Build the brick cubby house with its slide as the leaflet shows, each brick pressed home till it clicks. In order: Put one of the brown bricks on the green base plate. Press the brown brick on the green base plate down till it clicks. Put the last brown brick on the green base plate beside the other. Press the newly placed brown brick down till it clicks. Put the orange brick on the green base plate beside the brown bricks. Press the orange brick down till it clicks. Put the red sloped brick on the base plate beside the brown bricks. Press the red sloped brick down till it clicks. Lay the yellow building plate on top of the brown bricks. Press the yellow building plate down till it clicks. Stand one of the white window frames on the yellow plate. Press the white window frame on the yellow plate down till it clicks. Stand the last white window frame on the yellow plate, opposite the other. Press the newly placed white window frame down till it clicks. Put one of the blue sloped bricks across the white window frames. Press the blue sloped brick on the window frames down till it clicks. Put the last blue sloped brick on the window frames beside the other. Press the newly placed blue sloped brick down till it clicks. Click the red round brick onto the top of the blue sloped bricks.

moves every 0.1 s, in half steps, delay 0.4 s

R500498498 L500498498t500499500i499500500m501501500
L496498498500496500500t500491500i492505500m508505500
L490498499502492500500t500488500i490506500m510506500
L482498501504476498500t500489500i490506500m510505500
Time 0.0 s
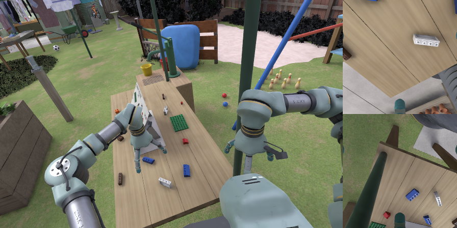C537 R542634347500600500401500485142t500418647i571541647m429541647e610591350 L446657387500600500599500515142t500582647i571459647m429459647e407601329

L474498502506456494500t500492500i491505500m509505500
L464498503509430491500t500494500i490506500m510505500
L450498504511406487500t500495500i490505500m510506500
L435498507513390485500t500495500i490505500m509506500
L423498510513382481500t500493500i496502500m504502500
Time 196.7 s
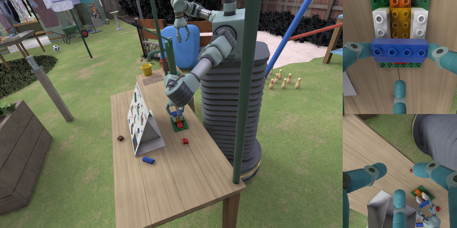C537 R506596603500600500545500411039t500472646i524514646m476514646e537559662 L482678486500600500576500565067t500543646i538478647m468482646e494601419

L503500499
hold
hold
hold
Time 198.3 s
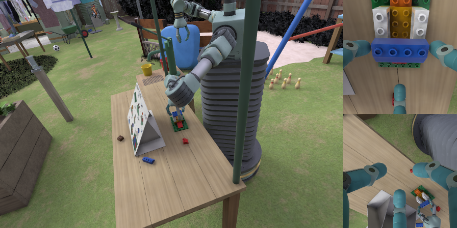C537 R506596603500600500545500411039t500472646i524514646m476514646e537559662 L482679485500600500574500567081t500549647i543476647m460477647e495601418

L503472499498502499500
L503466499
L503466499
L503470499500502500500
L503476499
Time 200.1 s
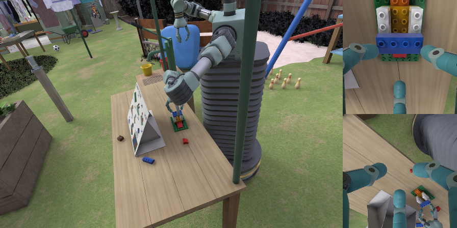C537 R506596603500600500545500411039t500472646i524514646m476514646e537559662 L482672486500600500576500565059t500537647i533481647m468481647e493598418

Lt500498500
L503502504
L502506501t500499500i499501500m502501500
L502512501t500498500i498501500m502501500
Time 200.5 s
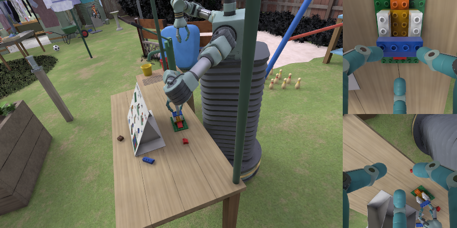C537 R506596603500600500545500411039t500472646i524514646m476514646e537559662 L482672487500600500576500565048t500532647i528484647m472484647e492599419

L502514501
L502516501
L503518499t500499500m502501500
L504520497i499500500
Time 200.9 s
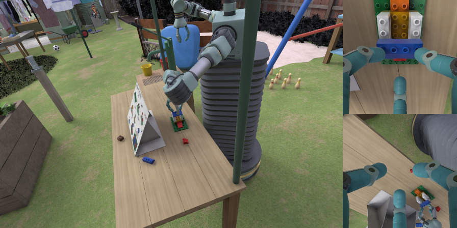C537 R506596603500600500545500411039t500472646i524514646m476514646e537559662 L482672488500600500576500565044t500530647i526485646m474485647e492599420

L504522497
L503524495
L502522496
hold
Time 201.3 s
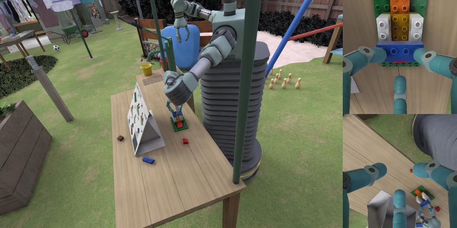C537 R507596603500600500545500411039t500472646i524514646m476514646e537559662 L481674488500600500576500565041t500528646i525486646m476486647e492600420

hold
L502514496
L503508499
L503502499
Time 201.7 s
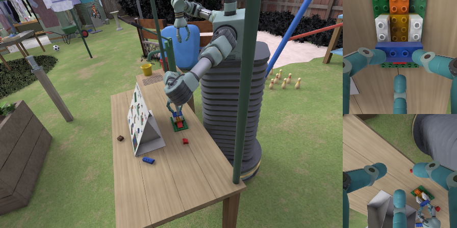C537 R507596603500600500545500411039t500472646i524514646m476514646e537559662 L482675488500600501576499565038t500526645i524485645m477487647e493600420

L503496499
L503492499
L502488501i500501501
L504482502t500499500
L504478502t500501500m499499500
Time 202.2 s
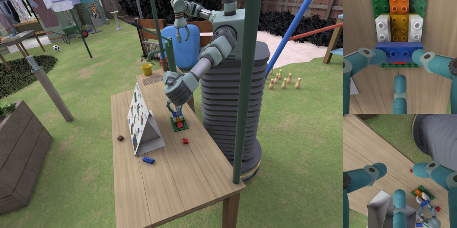C537 R506596603500600500545500411039t500472646i524514646m476514646e537559662 L481674488500600501576499565038t500526646i523485645m477487647e492600420

Lt500501500
Lt500501500
Li501500500
hold
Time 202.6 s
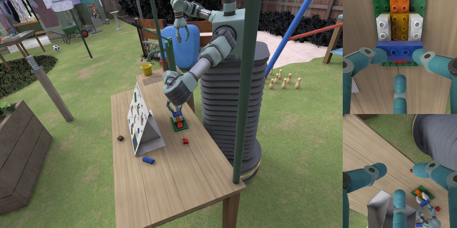C537 R506596603500600500545500411039t500472646i524514646m476514646e537559662 L481673488500600500576500565038t500527646i524486646m477487647e492600420

hold
L502488496500498500500t500508500i508496500m493495500
L500474491503496499500t500517500i515492500m485491500
L495452473504482497500t500523500i520488500m480488500
L490432456506466496500t500516500i515491500
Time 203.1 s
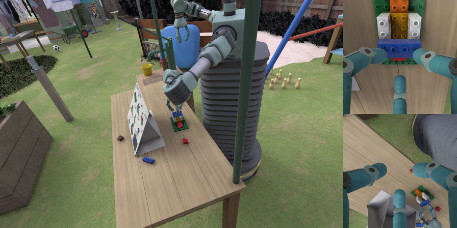C537 R506596603500600500545500411039t500472646i524514646m476514646e537559662 L482672488500600500576500565040t500528646i524486647m476486647e492599420

L481410432506448496500
L474392413504434495500
L467384401505426494500t500501500
L460380393503420493500
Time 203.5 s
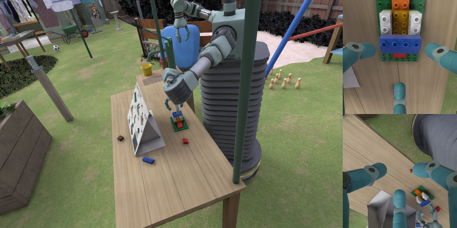C537 R506596603500600500545500411039t500472646i524514646m476514646e537559662 L481668486501600501573499568077t500548647i540477647m460477647e493597419

L455382388503418493500
L447386387502418492500
L441390384502418492500
L435398384502418492500
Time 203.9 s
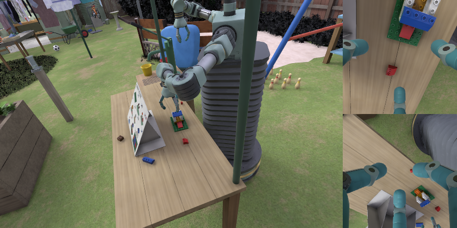C537 R506596603500600500545500411039t500472646i524514646m476514646e537559662 L477653474502600504547495588088t500552647i545474647m455474647e502587409

L428408380502418490500
L421424377502420490500
L413452375503420488500
L405484378501420487500
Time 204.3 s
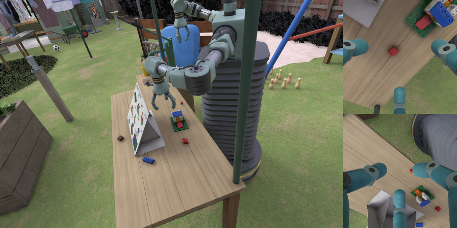C537 R506596603500600500545500411039t500472646i524514646m476514646e537559662 L469636457504600507506493600089t500552647i545474647m455474647e513578401

L408532391501420487500
L414574405500418487500
L431614426497418488500
L447640444495418487500
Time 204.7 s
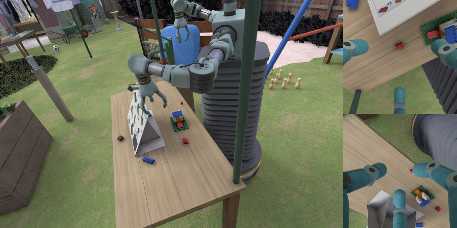C537 R506596603500600500545500411039t500472646i524514646m476514646e537559662 L456625438506599511464491593089t500552647i545474647m455474647e516576400

L461656462495420487500
L472662474495420487500
L482664483495420487500
L488662488494422489500
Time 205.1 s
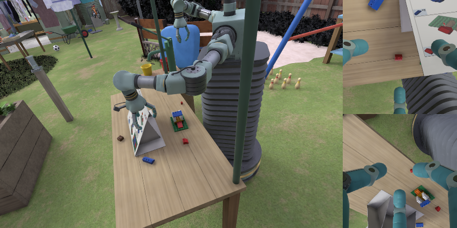C537 R506596603500600500545500411039t500472646i524514646m476514646e537559662 L443636424508599515428495570089t500552647i545474647m455474647e509579403

L494648493494428489500
L497628496493438490500
L501596498494452493500
L502566501495466496500
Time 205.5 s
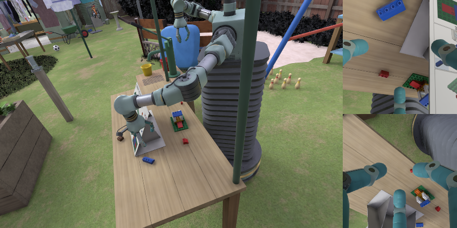C537 R506596603500600500545500411039t500472646i524514646m476514646e538559662 L438660420509598517406503535089t500552647i545474647m455474647e503588408

L504536502
L504516502
hold
hold
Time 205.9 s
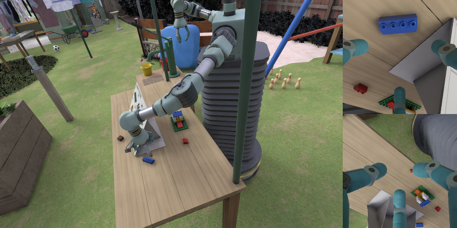C537 R506596603500600500545500411039t500472646i524514646m476514646e538559662 L437680419509598517400509503089t500552647i545474647m455474647e499598413

hold
hold
hold
hold
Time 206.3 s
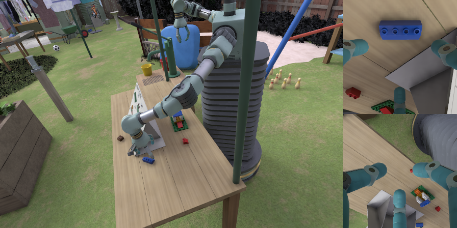C537 R506596603500600500545500411039t500472646i524514646m476514646e538559662 L437683419509598517400509497089t500552647i545474647m455474647e499601414

L503494504
hold
L503494504
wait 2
L504506502
L504518502
L504534502501498498500
L502544501
L502548501
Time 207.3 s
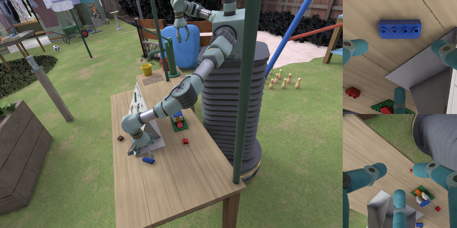C537 R506596603500600500545500411039t500472646i524514646m476514646e537559662 L437683419509598517400509497089t500552647i545474647m455474647e499601414

L504546502
L504538502
L504528502
L502516501499500502500
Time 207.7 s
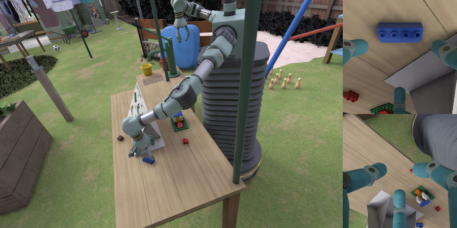C537 R506596603500600500545500411039t500472646i524514646m476514646e537559662 L437687419509598517401510497089t500552647i545474647m455474647e498603416

L504508502
hold
hold
hold
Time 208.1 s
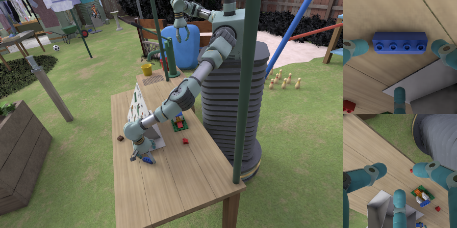C537 R506596603500600500545500411039t500472646i524514646m476514646e537559662 L437694419509598517401510496089t500552647i545474647m455474647e496607420

hold
Lt500492500i493504500m507504500
Lt500488500i490506500m510506500
Lt500489500i490506500m510506500
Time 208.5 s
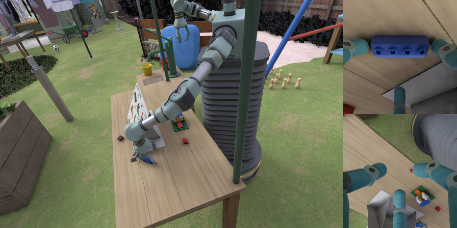C537 R506596603500600500545500411039t500472646i524514646m476514646e537559662 L437695419509598517401510496089t500552647i545474647m455474647e496608421

Lt500497499i495503499m505503499
Lt500497499i495504499m503502499
Lt500494499i493506499m504503499
Li494505499
Li495506499
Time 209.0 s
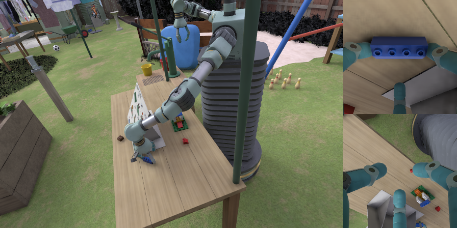C537 R506596603500600500545500411039t500472646i524514646m476514646e537559662 L437696419509598517401510496070t500543647i538477647m464479647e496608421

hold
hold
L504494502
L504492502
L504484502
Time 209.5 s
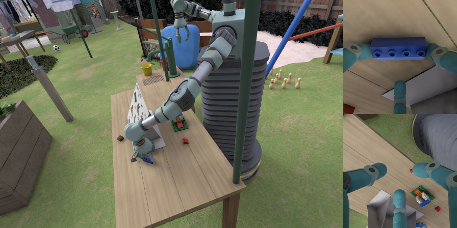C537 R506596603500600500545500411039t500472646i524514646m476514646e537559662 L437695419509598517401510496066t500543646i536477647m469482646e496608421

L504476502i496508499
L507456499499498502500
L514432498499494502500
L530400492499488502500
L548376492499482502500
L571364495500478500500
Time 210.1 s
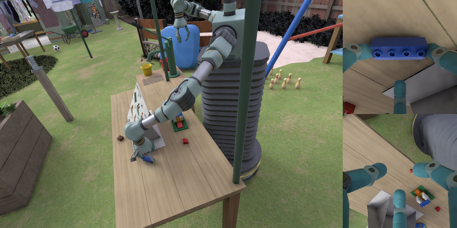C537 R506596603500600500545500411039t500472646i524514646m476514646e537559662 L437694419509598517401510496066t500543647i537477647m469482646e496607420

L591364509500476500500
L604376533500476500500
L612392559499476502500
L610412591500476500500
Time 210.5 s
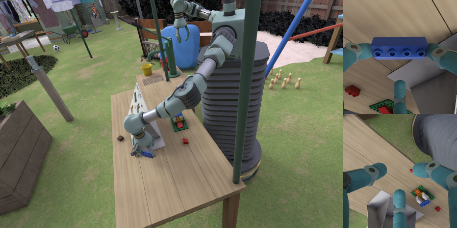C537 R506596603500600500545500411039t500472646i524514646m476514646e537559662 L441680418507598517401508490066t500543647i537478647m469482646e502599411

L603432615500476500500
L591452635501476498500
L579468647501476498500
L567480655501476498500
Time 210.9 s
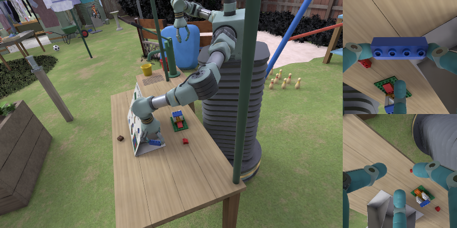C537 R506596603500600500545500411039t500472646i524514646m476514646e538559662 L455662422504599516403507478066t500543647i537478647m469482646e517583399

L558490660501476498500
L547500663500476500500
L540508664500476500500e418582543
L533516666500476500500
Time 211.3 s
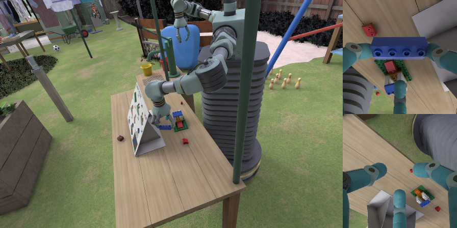C537 R506596603500600500545500411039t500472646i524514646m476514646e537559662 L469655441502599516406507466066t500543647i537478647m469482646e524574396

L527524665500474500500
L521534662500476500500
L516546655502476501500
L512556634502478501500
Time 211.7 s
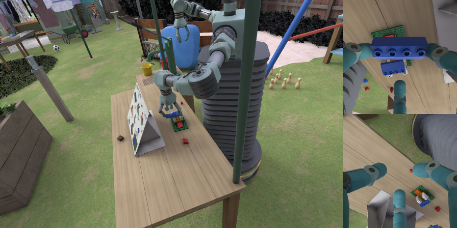C537 R506596603500600500545500411039t500472646i524514646m476514646e537559662 L476655466500599516411508455066t500543647i537478647m469482646e517582399

L509562608502480501500
L508558572502484501500
L506546540500490500500
L505528518
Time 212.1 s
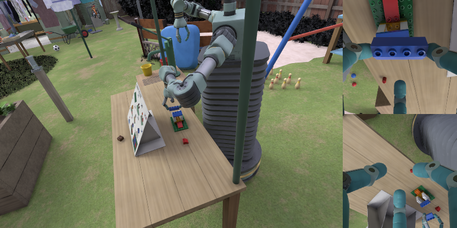C537 R506596603500600500545500411039t500472646i524514646m476514646e537559662 L478661489498599516418508444066t500543647i537478647m469482646e502597411

L504514506
hold
hold
hold
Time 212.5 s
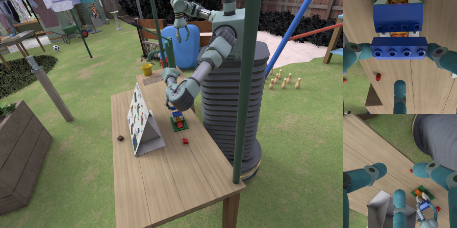C537 R506596603500600500545500411039t500472646i524514646m476514646e537559662 L479670501497599516422508437066t500543647i537478647m469482646e495609422

hold
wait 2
L501498498
hold
hold
